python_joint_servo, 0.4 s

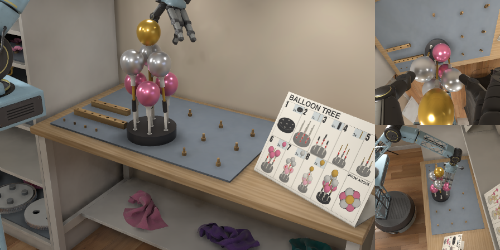R joints -9 40 -17 78 11 76 87, 777 -7 405, -23 2 -97, -10 -99 0, 105, tips 0 -65 176, 30 125 157, 0 63 178, -30 125 157. Torso joints 610. Camera -535 -1323 910, 67 61 -43, 68 -74 0
arm.servo_j([-0.164, 0.705, -0.293, 1.362, 0.198, 1.333, 1.522])
arm.gripper.move(0.105)
arm.move_thumb(0.000, -0.065, 0.176)
arm.move_index(0.030, 0.125, 0.157)
arm.move_middle(0.000, 0.063, 0.178)
arm.move_ring(-0.030, 0.125, 0.157)
torso.move(0.610)

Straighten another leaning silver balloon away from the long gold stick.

arm.servo_j([-0.139, 0.684, -0.351, 1.406, 0.283, 1.311, 1.721])
arm.gripper.move(0.106)
arm.move_thumb(0.000, -0.066, 0.176)
arm.move_middle(0.000, 0.064, 0.178)
arm.move_ring(-0.030, 0.124, 0.158)
